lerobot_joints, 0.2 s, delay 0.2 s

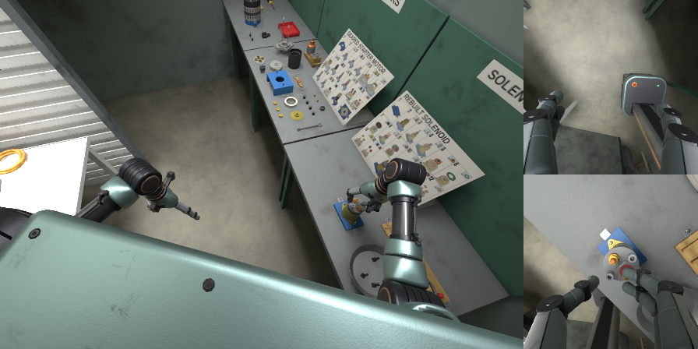R joints 12 5 86 13 -97 101, 492 -240 944, 3 14 -99, -18 -97 -14, 32, tips 0 -25 146, 12 24 147, -12 24 147. L joints -27 44 123 38 -88 113, 293 359 979, 0 0 -100, 0 -100 0, 126, tips 0 75 145, 12 -74 147, -12 -74 147. Torso joints 915. Base. Camera 117 17 1660, 49 12 -86, 25 -97 0
{"right_j1.pos": 12.3, "right_j2.pos": 5.5, "right_j3.pos": 86.2, "right_j4.pos": 13.4, "right_j5.pos": -96.9, "right_j6.pos": 101.1, "right_grip.pos": 25, "right_thumb_x.pos": 0.0, "right_thumb_y.pos": -24.9, "right_thumb_z.pos": 145.9, "right_index_x.pos": 11.5, "right_index_y.pos": 24.1, "right_index_z.pos": 146.6, "right_middle_x.pos": -11.5, "right_middle_y.pos": 23.6, "right_middle_z.pos": 146.6, "left_j1.pos": -26.9, "left_j2.pos": 44.4, "left_j3.pos": 123.3, "left_j4.pos": 38.5, "left_j5.pos": -88.3, "left_j6.pos": 112.7, "left_grip.pos": 100, "left_thumb_x.pos": 0.0, "left_thumb_y.pos": 75.1, "left_thumb_z.pos": 145.4, "left_index_x.pos": 11.5, "left_index_y.pos": -74.1, "left_index_z.pos": 146.5, "left_middle_x.pos": -11.5, "left_middle_y.pos": -74.1, "left_middle_z.pos": 146.5, "t1.pos": 915.1, "forward.pos": 0.0, "left.pos": 0.0, "turn_left.pos": 0.0}

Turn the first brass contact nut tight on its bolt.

{"right_j1.pos": 13.8, "right_j2.pos": 5.0, "right_j3.pos": 84.3, "right_j4.pos": 11.1, "right_j5.pos": -103.1, "right_j6.pos": 48.6, "right_grip.pos": 25, "right_thumb_x.pos": 0.0, "right_thumb_y.pos": -24.9, "right_thumb_z.pos": 146.1, "right_index_x.pos": 11.5, "right_index_y.pos": 23.9, "right_index_z.pos": 146.6, "right_middle_x.pos": -11.5, "right_middle_y.pos": 23.9, "right_middle_z.pos": 146.3, "left_j1.pos": -26.9, "left_j2.pos": 44.4, "left_j3.pos": 123.3, "left_j4.pos": 38.5, "left_j5.pos": -88.3, "left_j6.pos": 112.7, "left_grip.pos": 100, "left_thumb_x.pos": 0.0, "left_thumb_y.pos": 75.2, "left_thumb_z.pos": 145.4, "left_index_x.pos": 11.5, "left_index_y.pos": -74.1, "left_index_z.pos": 146.5, "left_middle_x.pos": -11.5, "left_middle_y.pos": -74.1, "left_middle_z.pos": 146.5, "t1.pos": 915.1, "forward.pos": 0.0, "left.pos": 0.0, "turn_left.pos": 0.0}
